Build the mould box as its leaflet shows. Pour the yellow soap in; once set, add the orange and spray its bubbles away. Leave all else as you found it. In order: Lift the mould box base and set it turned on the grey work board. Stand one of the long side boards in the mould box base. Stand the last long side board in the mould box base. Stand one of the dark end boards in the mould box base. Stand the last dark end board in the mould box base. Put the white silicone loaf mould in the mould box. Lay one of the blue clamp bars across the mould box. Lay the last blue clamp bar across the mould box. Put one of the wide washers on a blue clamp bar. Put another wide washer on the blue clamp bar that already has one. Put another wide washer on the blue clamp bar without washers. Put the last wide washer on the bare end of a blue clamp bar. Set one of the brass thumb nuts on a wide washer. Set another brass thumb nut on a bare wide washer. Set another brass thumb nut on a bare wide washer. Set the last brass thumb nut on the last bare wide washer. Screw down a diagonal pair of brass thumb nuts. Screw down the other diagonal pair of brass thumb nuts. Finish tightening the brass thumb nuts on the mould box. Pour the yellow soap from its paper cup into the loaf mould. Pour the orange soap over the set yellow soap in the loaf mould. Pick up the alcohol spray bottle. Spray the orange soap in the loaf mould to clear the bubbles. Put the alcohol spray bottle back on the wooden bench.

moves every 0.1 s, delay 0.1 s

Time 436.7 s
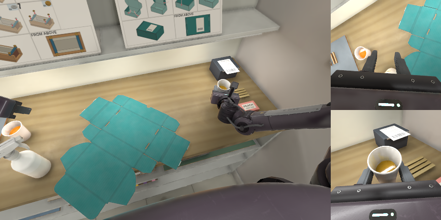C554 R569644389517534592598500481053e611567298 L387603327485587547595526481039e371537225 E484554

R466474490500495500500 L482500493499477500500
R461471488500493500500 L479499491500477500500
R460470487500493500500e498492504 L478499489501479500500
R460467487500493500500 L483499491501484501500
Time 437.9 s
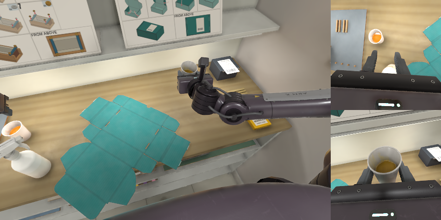C554 R520605373487534593599500514053e610561300 L374603322465587534592526529039e372535230 E484554

R465469480500491500500
R468472481500492500500e485520511 L501499499
R472474483500493500500e478528514
R479479488500495500500e477529513
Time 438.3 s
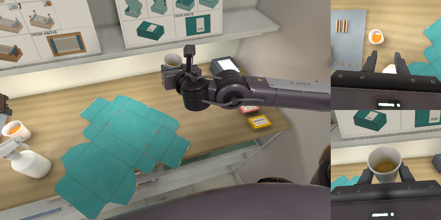C554 R504592365475534590596501527053e607566303 L374603323465587534592526529039e372535230 E484554

R487486492500497500500e480524509
R494492496e488513505
Re496504502
hold
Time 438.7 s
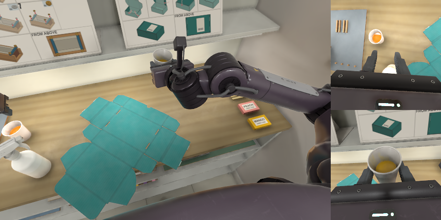C554 R497586362470534589595501532053e599577307 L374603322465587534592526528039e373535230 E484554

hold
hold
hold
hold
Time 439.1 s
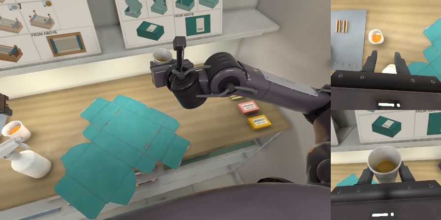C554 R497586362470534589595501532053e599577307 L374603322465587534592526528039e372535230 E484554

B500503500
B500507500
R500498498 B499511500
B499515500
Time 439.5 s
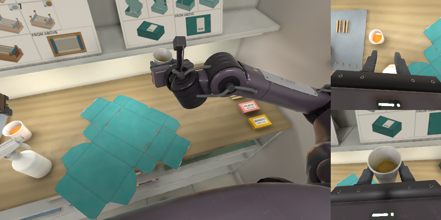C554 R497586362470534589595501532053e598577307 L373603322465587534592526528039e372535230 E484554

B498519500
B498523500
B498527500
B498531500
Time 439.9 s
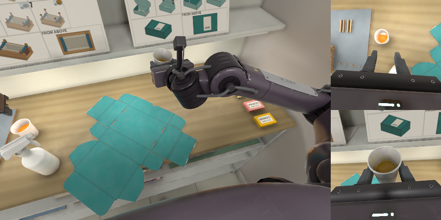C554 R497586362470534589595501532053e598577307 L374603322465587534592526528039e372535230 E484554

B497535500
B497538500
B497541500
B497545500
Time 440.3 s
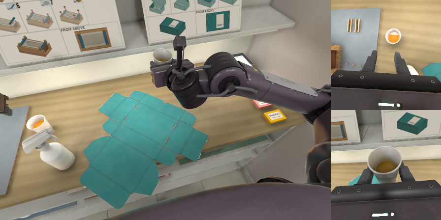C554 R497586362470534589595501532053e598577307 L374603322465587534592526528039e372535230 E484554

B497548500
B496550500
B496553500
B496556500
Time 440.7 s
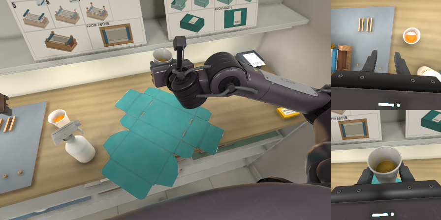C554 R497586362470534589595501532053e599577307 L374603322465587534592526528039e372535230 E484554

B496558500
B495559501
B495561500
B495563500
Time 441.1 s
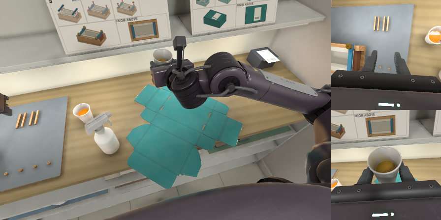C554 R497586362470534589595501532053e599577307 L374603322465587534592526528039e372535230 E484554

B496564500
B495565500
B495565500
B495566500
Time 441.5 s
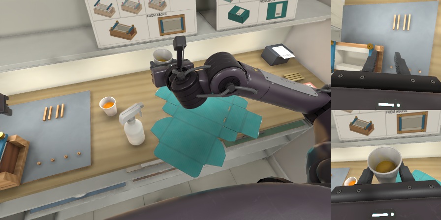C554 R497586362470534589595501532053e599577307 L374603322465587534592526528039e372535230 E484554

B495566500
B495566500
B495565500
B496564500
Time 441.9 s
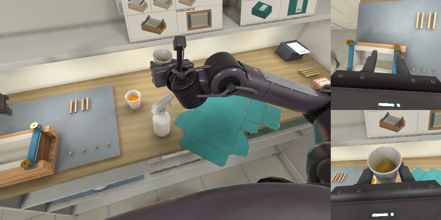C554 R497586362470534589595501532053e599577307 L374603322465587534592526528039e373535230 E484554

B496563500
B495562500
B495561500
B496559500
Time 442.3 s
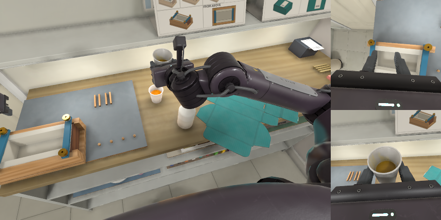C554 R497586362470534589595501532053e599577307 L374603322465587534592526528039e373535230 E484554

B496557500
B496555500
B496552500
B496549500
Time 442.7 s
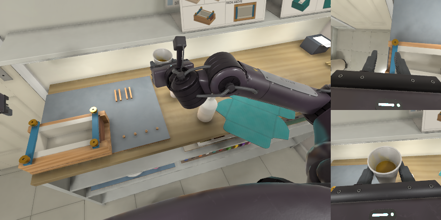C554 R497586362470534589595501532053e599577307 L374603323465587534592526528039e373535231 E484554

B496546500
B497543500
B497540500
B497537500
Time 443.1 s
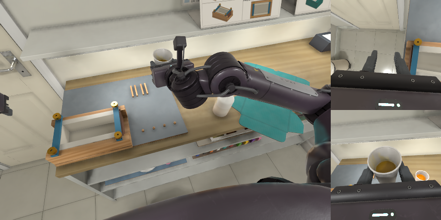C554 R497586362470534589595501532053e599577307 L374603323465587534592526528039e373535231 E484554

B497533500
B498529500
B498526500
B499522500
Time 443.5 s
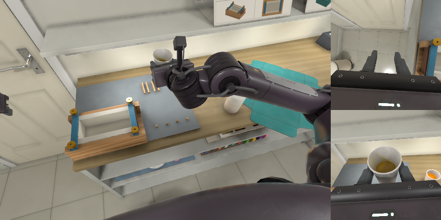C554 R497586362470534589595500532053e600577307 L374603323465587534592526528039e373535231 E484554

B499517500
B499513500
B499509500
B500505500
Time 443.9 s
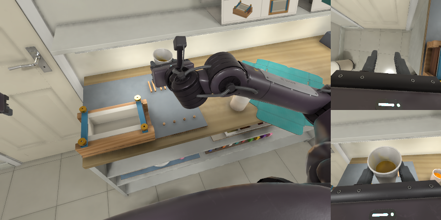C554 R497586362470534589595500532053e600577307 L374603323465587534592526528039e373535231 E484554

hold
hold
hold
hold
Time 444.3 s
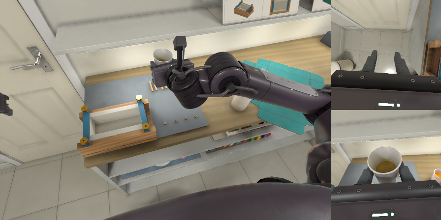C554 R497586362470534589595501532053e599577307 L374603323465587534592526528039e373535231 E484554

hold
R491499494500498500500
R481501490500497500500
R473507488500496500500
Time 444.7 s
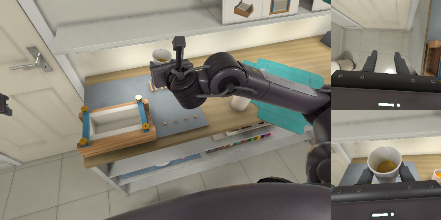C554 R495586361469534589594501533053e598577307 L374603322465587534592526528039e372535230 E484554

R468514486500495500500
R467518485500495500500
R467520485499495500500
R467521485499495500500
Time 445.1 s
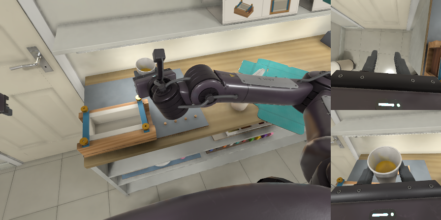C554 R482592356463535586592500539053e590571315 L374603323465587534592526528039e373535230 E484554

R468522485500496500500
R468521485500496500500
R468522484500495499500
R468521483500495499500
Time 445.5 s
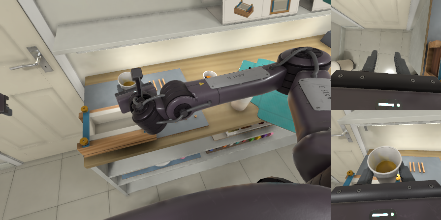C554 R467601350458535584589501545053e575563323 L374603322465587534592526528039e373535230 E484554

R468520483499495500500
R468520482499495500500
R468519482500495500500
R470518482500495500500
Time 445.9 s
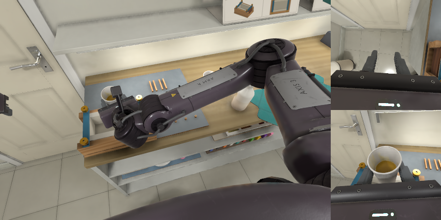C554 R452611343452536580586500551053e558561327 L374603322465587534592526528039e373535230 E484554

R472516483499496500500
R479513487499497500500
R487508491500497500500
R495503495
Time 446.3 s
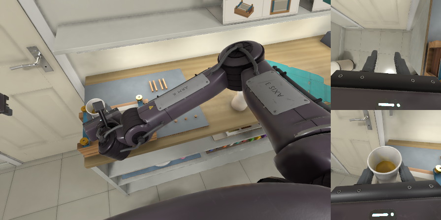C554 R439618336448536577583500556053e545562326 L374603322465587534592526529039e373535230 E484554

hold
hold
hold
hold
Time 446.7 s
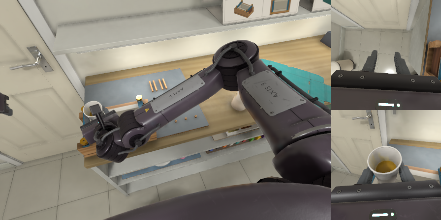C554 R438619335446536576582500558053e542562326 L374603322465587534592526528039e373535231 E484554

hold
R502499499
R503499500
hold
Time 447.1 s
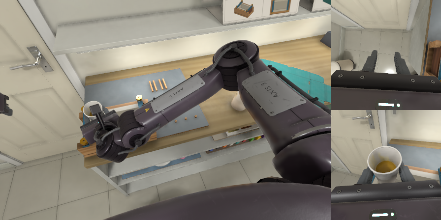C554 R438620335446536576582500558053e543562326 L374603322465587534592526528039e373535230 E484554

hold
hold
R500501498496502505500
R498504496491503510500
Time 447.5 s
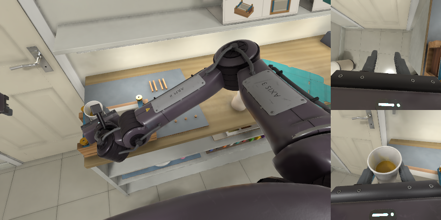C554 R438619335446536576582500558053e543561326 L374603322465587534592526528039e373535230 E484554

R498505496489503513500
R498505496488504514500
R499504497487504514500
R499505497487503513500
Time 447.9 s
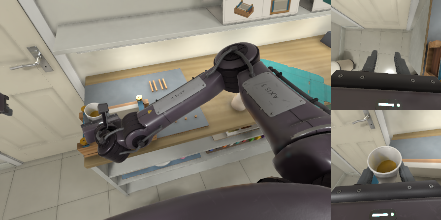C554 R437622334444538573583523551053e544564326 L374603322465587534592526528039e373535230 E484554

R499504497488503513500
R499504497488503512500
R500504498488503511500
R501504499489503510500
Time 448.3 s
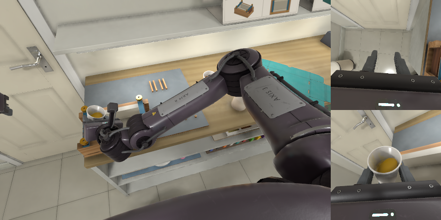C554 R435624333439541568578548540053e547567326 L374603322465587534592526528039e373535230 E484554

R501504498490503510500
R501503498490502510500
R501503499491502508500
R501502499492501507500
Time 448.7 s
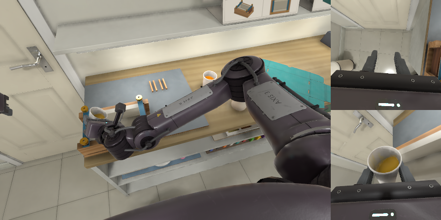C554 R435626333436542564570566527053e551571325 L374603322465587534592526528039e373535230 E484554

R501501499493501506500
R501500499494501506500
R502500498493501506500
R502500499493501506500
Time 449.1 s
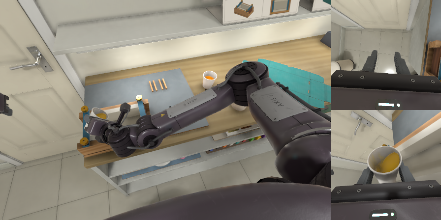C554 R435627333433543561564575518053e554574324 L374603322465587534592526528039e373535230 E484554

R502500500493501506500
R502500499493501506500
R502500500494501506500
R502501499494501505500
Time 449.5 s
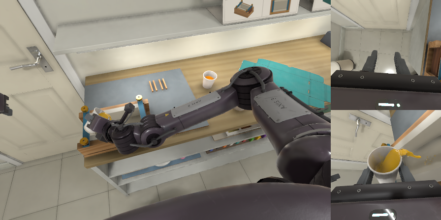C554 R435628333430543557557582508053e558577323 L374603322465587534592526528039e373535230 E484554

R502500499493501505500
R502499500493501506500
R502500500493501506500
R502499500493501506500
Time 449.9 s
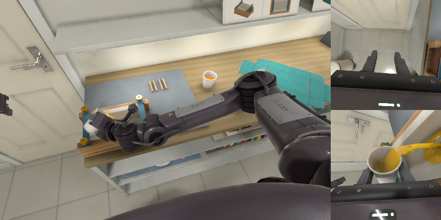C554 R435628333427543553550587499053e561580322 L374603322465587534592526528039e373535230 E484554

R503499500493500506500
R503499500493500505500
R502498500493501505500
R502499500493501506500
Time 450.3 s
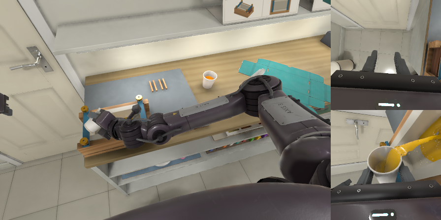C554 R436628333424542549542590488053e564582320 L374603322465587534592526528039e373535230 E484554

R503499500493500506500
R503497500493500506500
R503497500493500505500
R503498500493500505500
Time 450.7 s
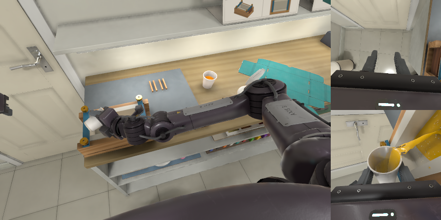C554 R436628334421541545534591478053e567584319 L374603322465587534592526528039e373535230 E484554

R503497500493500506500
R503498501493500506500
R503497501492500506500
R503497500492500507500
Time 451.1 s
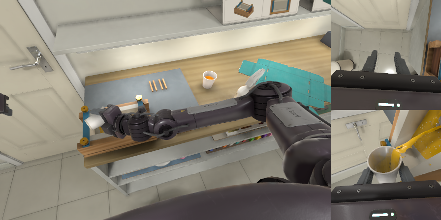C554 R437627334417539541527591468053e571585318 L374603322465587534592526528039e373535230 E484554

R504497501492500507500
R504497502492500507500
R504497501491499507500
R504496501491499507500
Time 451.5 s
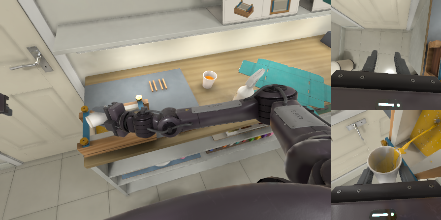C554 R438626335414535536517588456053e574586316 L374603322465587534592526528039e373535230 E484554

R504496502490499507500
R504497501490499508500
R504497501491500508500
R504497501492500507500
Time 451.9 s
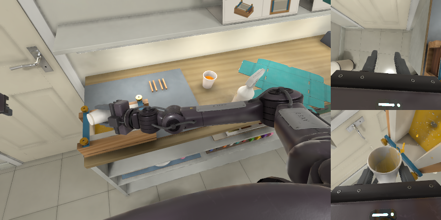C554 R439625336409530530508582444053e577587314 L374603322465587534592526528039e373535230 E484554

R503498501495499504500
hold
hold
R501499499500500500500
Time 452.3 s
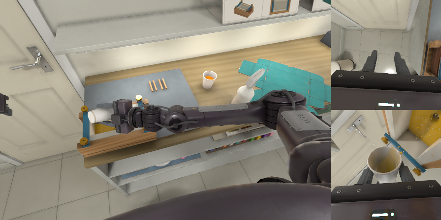C554 R440624337407526527504578437053e579588313 L374603322465587534592526528039e373535230 E484554

hold
hold
hold
hold
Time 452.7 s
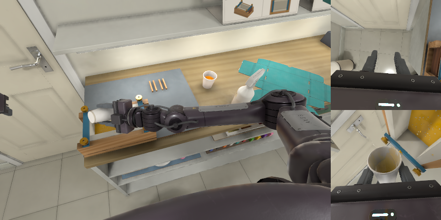C554 R440624337407526527504578437053e579588313 L374603322465587534592526528039e373535230 E484554

hold
hold
hold
hold
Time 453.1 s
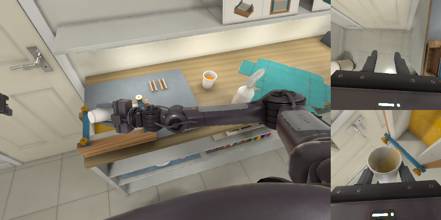C554 R440624337407526527504578437053e579588313 L374603322465587534592526528039e373535230 E484554

hold
hold
hold
hold
